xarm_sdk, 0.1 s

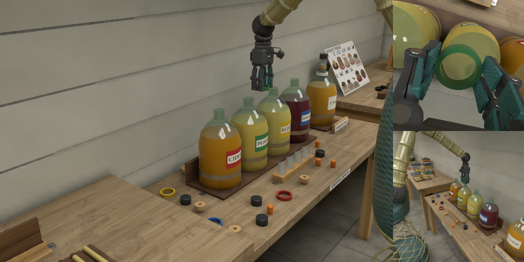R 702 -282 362, 0 -1 -100, 11 99 -1, 55. Base. Camera 6 1119 770, 55 -75 -36, -81 -58 -3
arm.set_servo_cartesian([701.7, -282.4, 362.2, -179.4, 0.0, 173.7])
arm.set_gripper_position(419)
base.move(0.0, 0.0, 0.0)

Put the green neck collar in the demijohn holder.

arm.set_servo_cartesian([733.0, -251.7, 368.0, -179.7, 0.2, 173.8])
arm.set_gripper_position(346)
base.move(0.2, 0.0, 0.0)
